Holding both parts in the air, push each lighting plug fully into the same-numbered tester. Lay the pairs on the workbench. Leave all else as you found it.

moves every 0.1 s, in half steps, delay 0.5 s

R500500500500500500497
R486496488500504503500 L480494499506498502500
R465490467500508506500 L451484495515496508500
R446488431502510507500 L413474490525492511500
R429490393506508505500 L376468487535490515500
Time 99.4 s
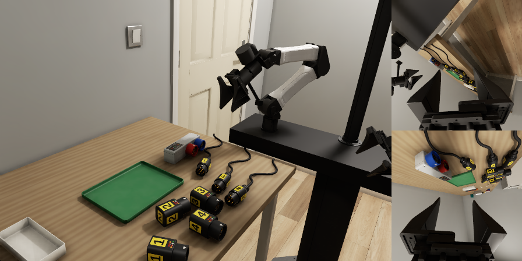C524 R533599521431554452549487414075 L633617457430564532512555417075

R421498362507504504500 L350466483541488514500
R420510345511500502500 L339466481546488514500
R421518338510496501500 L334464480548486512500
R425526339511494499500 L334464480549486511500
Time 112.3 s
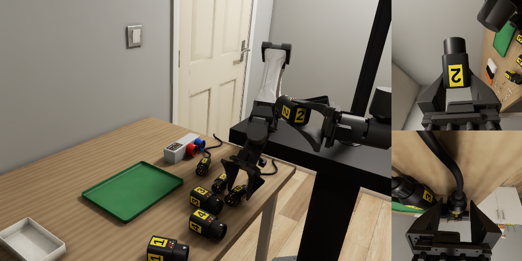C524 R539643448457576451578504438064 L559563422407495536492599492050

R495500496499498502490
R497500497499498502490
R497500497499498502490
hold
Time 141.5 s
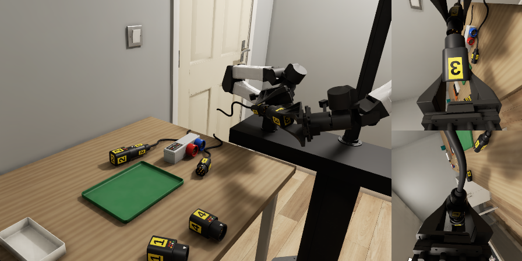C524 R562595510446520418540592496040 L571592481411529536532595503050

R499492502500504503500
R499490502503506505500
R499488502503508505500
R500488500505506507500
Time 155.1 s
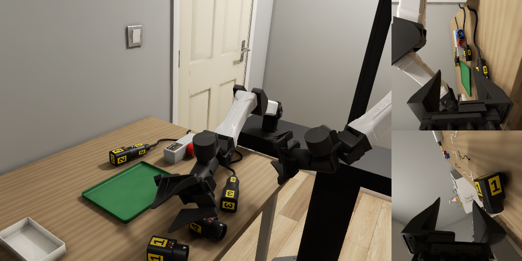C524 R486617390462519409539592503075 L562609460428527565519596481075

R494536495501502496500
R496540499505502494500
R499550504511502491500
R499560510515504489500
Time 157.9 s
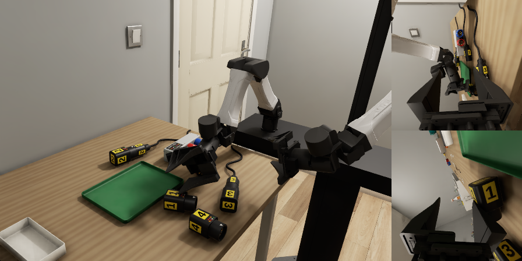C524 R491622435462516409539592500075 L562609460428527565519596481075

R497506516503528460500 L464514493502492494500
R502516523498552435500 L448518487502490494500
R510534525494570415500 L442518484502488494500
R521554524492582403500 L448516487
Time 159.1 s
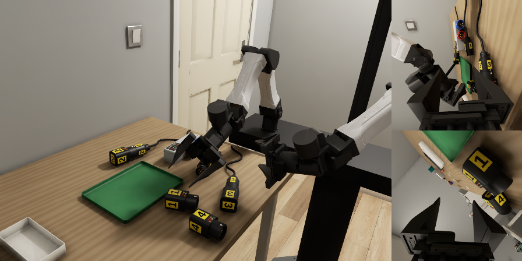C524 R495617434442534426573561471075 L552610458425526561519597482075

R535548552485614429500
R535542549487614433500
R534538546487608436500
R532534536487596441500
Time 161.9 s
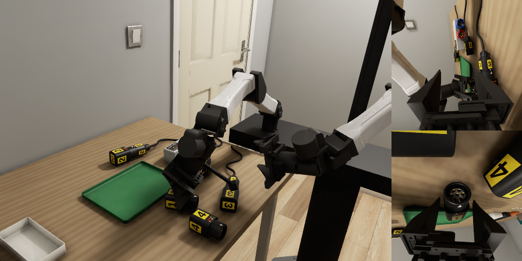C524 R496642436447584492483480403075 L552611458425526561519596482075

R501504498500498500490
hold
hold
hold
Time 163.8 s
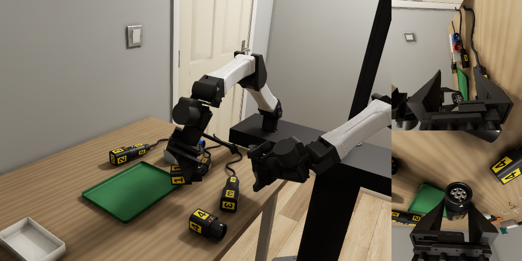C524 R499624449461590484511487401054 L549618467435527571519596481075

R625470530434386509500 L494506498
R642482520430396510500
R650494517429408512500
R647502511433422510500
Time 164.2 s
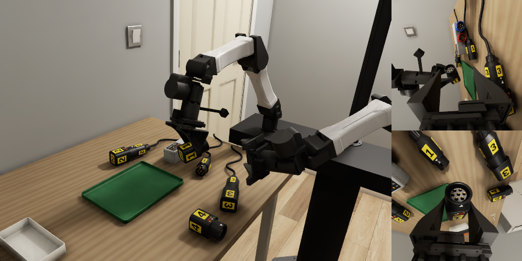C524 R506615470485593467558481421054 L543613464429526565515596478075

R626508496444442509500
R599510478458460506500
R567510466472476505500
R539508462483488504500
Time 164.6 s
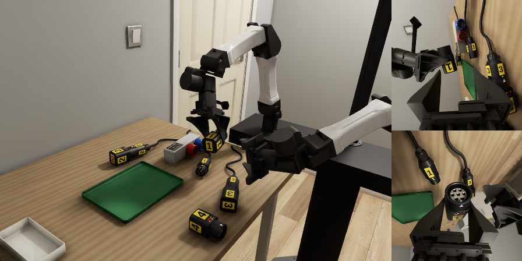C524 R525613480508582444587467463054 L542613464428526564515596478075

R515504468
R503498476493500502500
hold
hold
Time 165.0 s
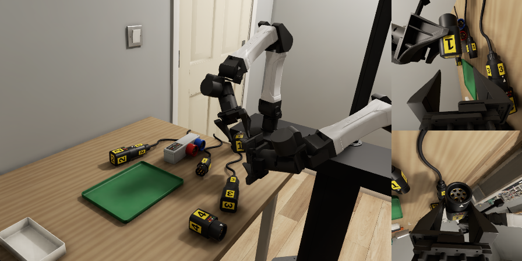C524 R546616482524569432593463495054 L542613464428526564515596478075

L499502507499498502500
L498498517498498506500
L502498531498498509500
L501492541
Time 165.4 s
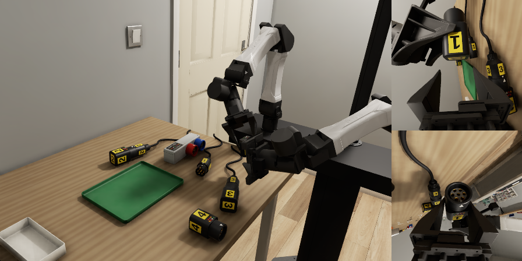C524 R549617479526567430593464501054 L542613464428526564515596478075

L503490545
L503492545499498507500
L504494538
L503494530500498503500
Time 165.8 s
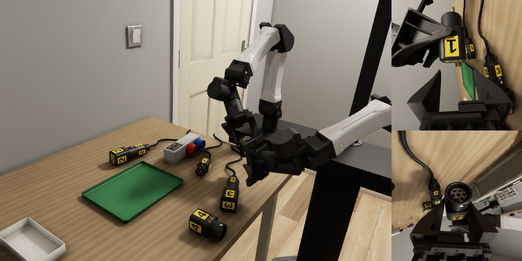C524 R549617478526567430593464501054 L543614465428527564516596478075

hold
L498490509
hold
L494488498499498504460
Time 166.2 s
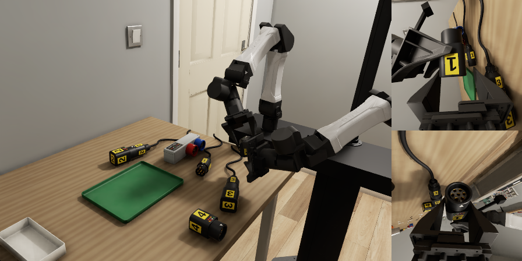C524 R549617478526567430593464501054 L545616473429526565514596478075

L494490498499498504460
L494490498500498503460
L496496499499498502460
L497496497500498500490
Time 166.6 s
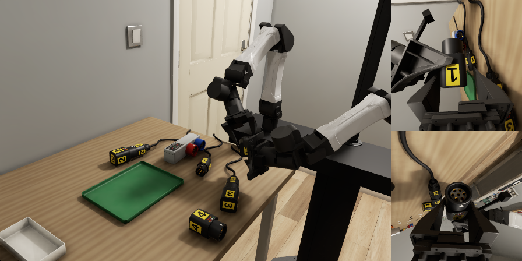C524 R549617478526567430593464501054 L546616476429526565514596478075

L497496497500498500490
L497496497500498500490
hold
hold
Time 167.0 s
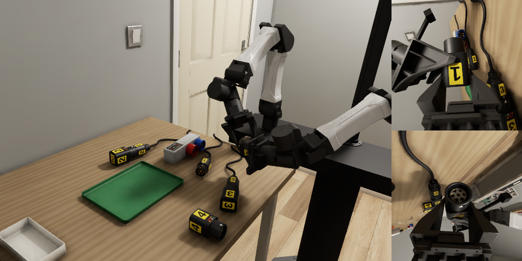C524 R549618479526567430593464500054 L545615476428525565513597478050

hold
hold
R498496493497500500521
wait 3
R499488510500498497500
R501476535504494495500
R480458559507496504488
R440442575513504519500
R392450565514516539500 L502490491494494500500
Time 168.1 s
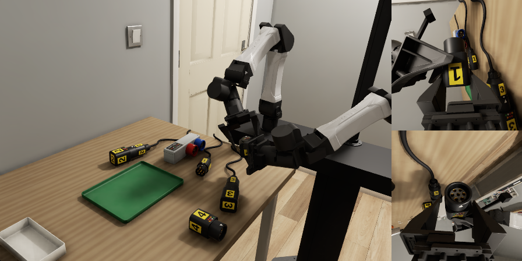C524 R549617478526567430593464501075 L545615476428525565513597478050

R343480540514532557500 L513482479482488500500
R330526522513538564500 L526458464469478502500
R335568510511540563500 L539422449458470509500
R359590507508534555500 L541396443456468517500
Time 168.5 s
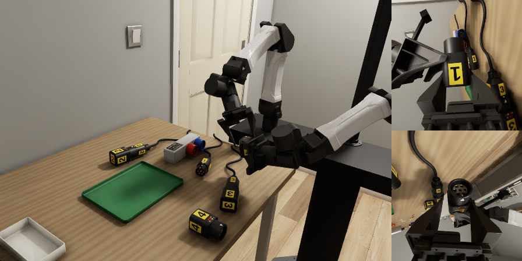C524 R546613482524567430594466499063 L545615476428525565513597478050

R393594510506528542500 L535380448458470527500
R428580509503520530500 L526388461465476531500
R459564507501514517500 L520412475475482526500
R479546503499508510500 L512438484
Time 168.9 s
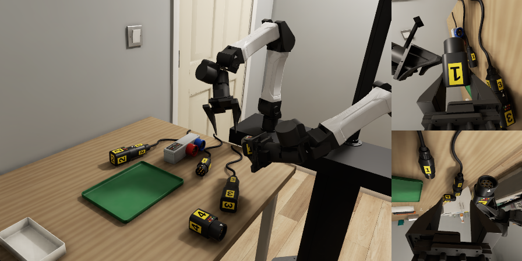C524 R531609488505573432598483489063 L547613475426528561515595474050

L504460490490494515500
R489510498 L498476493494496510500
R488500495499502504500
hold
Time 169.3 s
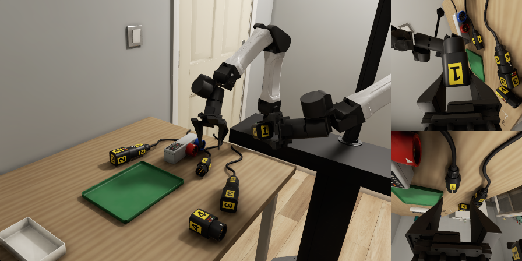C524 R517626491482577438597502475063 L554595468415530544510590458050

R493500499
R487506494497502503500
R478520483492500509500
R471538475491500511500
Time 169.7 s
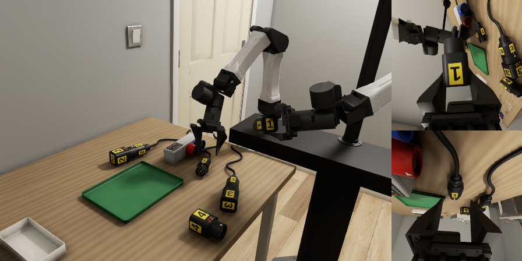C524 R516631492480577439596504473063 L555591467413528540507588454050

R471554472494502510500
R476554476496504507500
R482548481498504506500
R488534489499504504500
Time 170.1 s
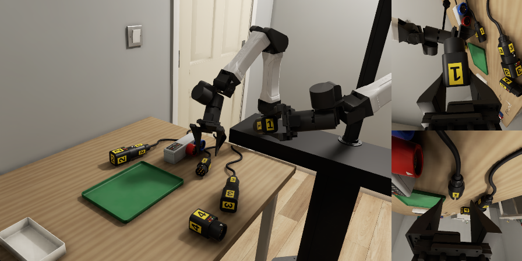C524 R515631492479576439596504473063 L555591467413528539507588454050

hold
R491508495499502502500
hold
R494500498499502502460
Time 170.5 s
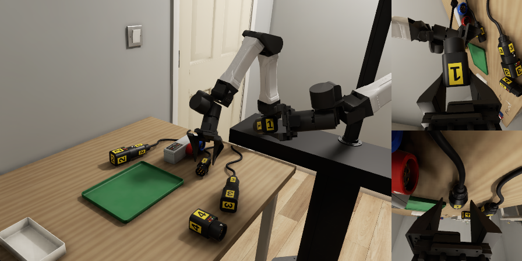C524 R513640489479576438596505473063 L555591466413528539507588454050

R495498496499502502460
R497498497499502502460
R497498497499502502460
hold
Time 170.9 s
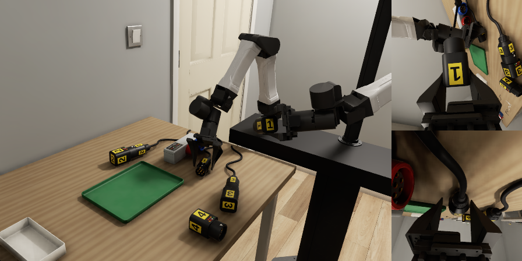C524 R513643488478575438596506473063 L555591466413528539507588454050

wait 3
R506480505503500497500 L494448492488500529500
R516456509504498493500 L492408485478500553500
R520414504500492497500 L494356476467502580500
R524380497493484508500 L499316470459502599500
R533358492480472523500 L505302467456502605500
R542350489470460537500 L509308471456502602500
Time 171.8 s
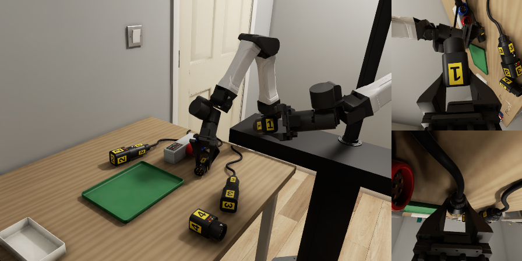C524 R513644488478575438596506473040 L555591466413528539507588454050

R556356491464454548500 L503346481463500585500
R568368493461450554500 L494392498472498566500
R572376494459448557500 L488438511
R569376494457448558500 L484474518490498526500
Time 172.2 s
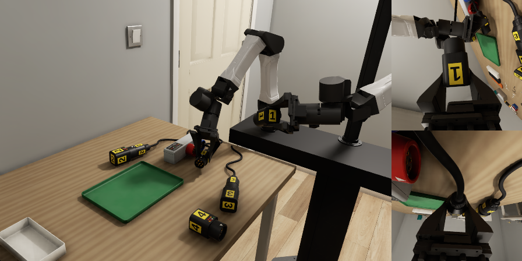C524 R512635488477575437596507473040 L555583465409517538494585447050

R568374495456448560500 L488492516
R568374495456448560500 L492492509
R565378496457452558500
R561386494461458554500
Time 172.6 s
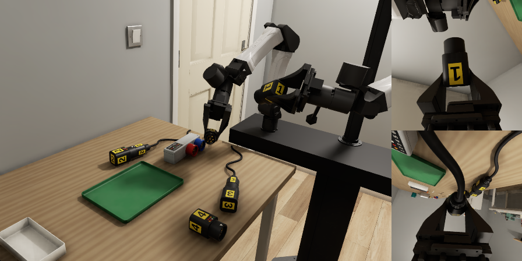C524 R519611488475559423596524487040 L555560460409483537461563433050

R553396488468470543500
R544406477474480533500
R533428471
R523450470
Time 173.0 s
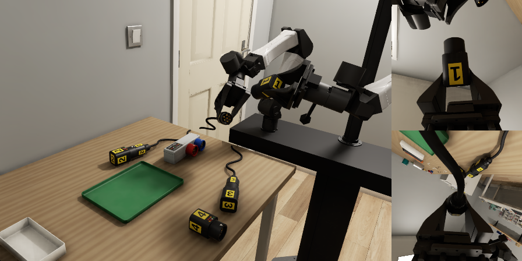C524 R529595489480537409588547499040 L554558463411477539456558432050

R514464475493500508500
R509474481495502506500
R502478489496502505500
hold
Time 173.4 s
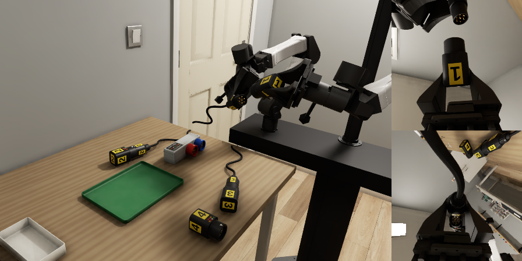C524 R536582489488520403577563504040 L554558463411476538455557431050

hold
R494486498
hold
hold
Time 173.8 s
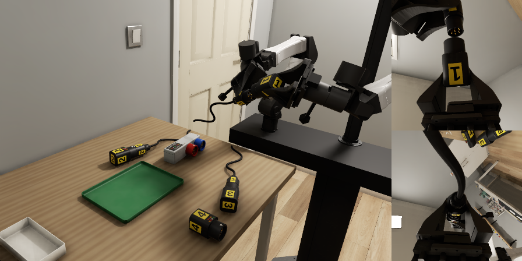C524 R542576484493516401574567505040 L554558463411476538455557431050

R501480493495498506500
R505474488496496507500
R508470485495494509500
R506472484496494507500
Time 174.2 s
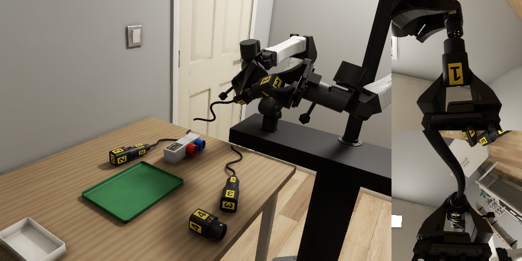C524 R542575484492515401573568505040 L554558463411476538455557431050

R505480486498494506500
R502482486
R500478484496498505500 L498490496
R500474482493502505500
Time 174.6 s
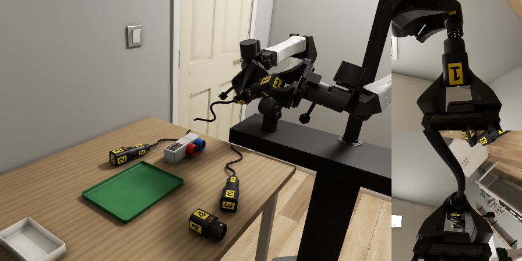C524 R542575483493515401573568505040 L554558463411476538455557431050

R503470481493502505500 L497496500497500503500
R504466483492500506500 L499502504499502502500
R506466487491498508500 L499506507498502499500
R506466490489496509500 L501510508500504497500
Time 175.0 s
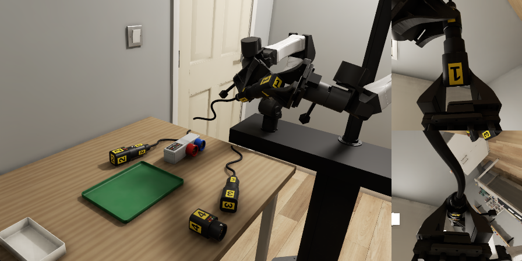C524 R544572481496514401572569507040 L554558463411476538455557431050

R505468491 L501512508
hold
L499512507
hold
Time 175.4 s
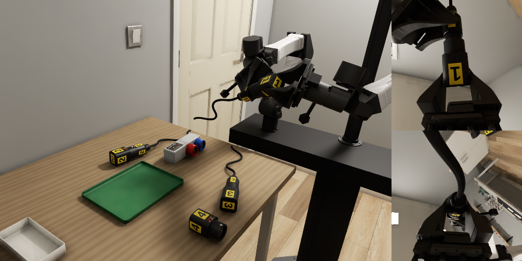C524 R545570479497514401572569507040 L553558463411476538455557431050

R508462491488492511500 L501516511500506494500
R524432484477480520500 L504546532500514484500
R547396477465464531500 L508582558501526469500
R572364472455450543500 L517620584503538454500
R597332471444438552500 L527654606504548440500
R614312472436428561500 L539678619506556429500
R632296477431420567500 L550698631507564419500
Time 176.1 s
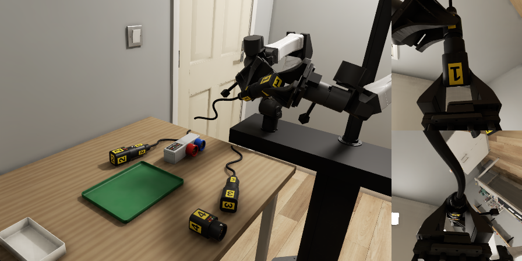C524 R545570478497514401572569507040 L553558463411476538455557431050

R648284483426412573500 L562714642507570410500
R662270490420404579500 L574726652509576402500
R500500500500500500500 L501496498500500500500
L501496493
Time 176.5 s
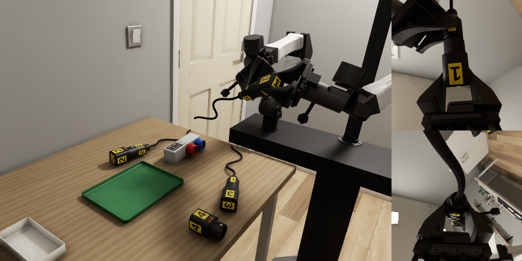C524 R546569477499513401571570508040 L553559466412476540454557432050

hold
hold
hold
hold
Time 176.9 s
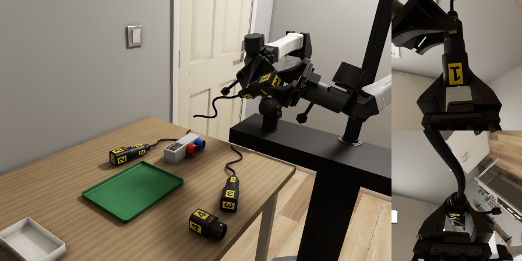C524 R547567476501512401569572509040 L553562468412476541453558433050

hold
R492506506504506501500 L500480497499496510500
R480524514511516496500 L500452484497488521500
R485510508506510500500 L500466494498494517500
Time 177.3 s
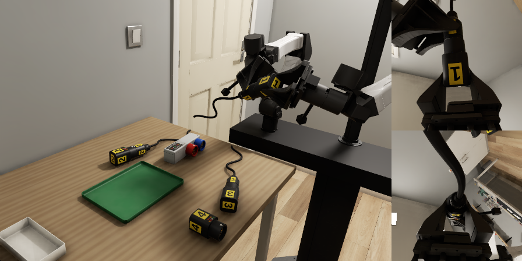C524 R546569477498514401571570508040 L553559465412474539454557433050

R497490500499502504500 L499488510498500509500
R503484497495498506500 L499496513499504504500
R504484495
R504486495496498505500
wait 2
L501496511499502504522
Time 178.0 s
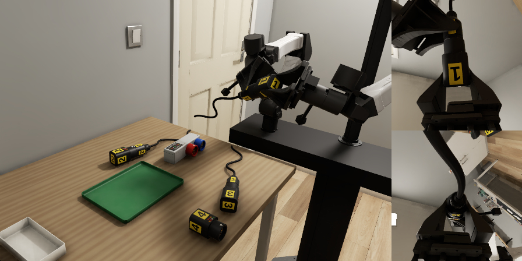C524 R545570478495516401571570508040 L552558464411473537454557432050

hold
hold
hold
L503498500
L518496492499504502500
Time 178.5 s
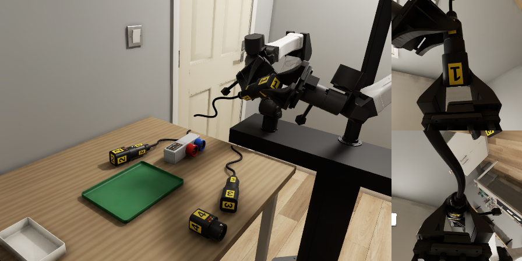C524 R545569478496515401571570508040 L552559465412473538453557432050

L541492480499506504504
L573486465499508504500
R497488497497502503500 L603478449
R480500496500512497500 L620482448
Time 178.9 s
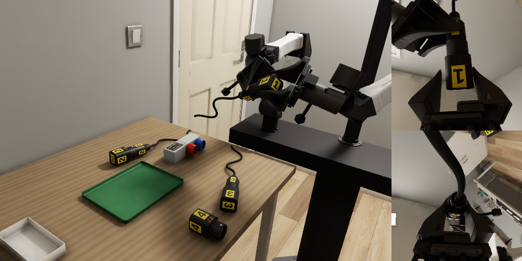C524 R546570477496516401571570508040 L553558466412472539452556432072

R458520493503526487500 L623490456498508506500
R435554486512538474500 L614500467
R422584480520548462500 L598504476497506503500
R416608475525552453500 L575504484499506502500
